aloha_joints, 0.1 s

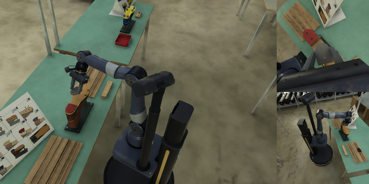R joints 1 15 73 24 87 -80, 478 85 262, 8 40 -91, 98 -19 0, 50. Torso joints 369. Base. Camera -262 831 1318, 28 -64 -72, -88 -48 8
[0.015, 0.255, 1.282, 0.418, 1.527, -1.401, 0.46, 0.369, 0.000, 0.000, 0.000]

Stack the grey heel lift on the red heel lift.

[-0.088, 0.293, 1.248, 0.430, 1.594, -1.549, 0.40, 0.369, 0.000, 0.000, 0.000]
